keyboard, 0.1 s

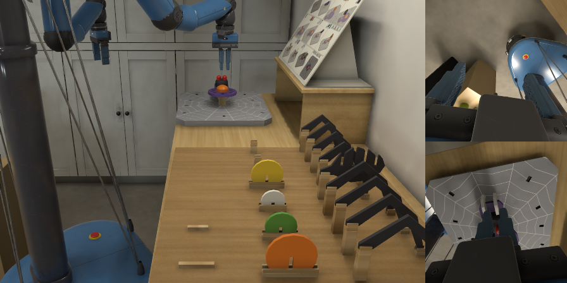R 47 332 1551, 0 100 0, 100 0 2, 13. L -467 344 1731, 0 100 1, 54 1 -84, 94. Base. Camera 470, 0 38 92, 100 -1 0

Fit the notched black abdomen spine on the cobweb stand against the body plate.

R> r13
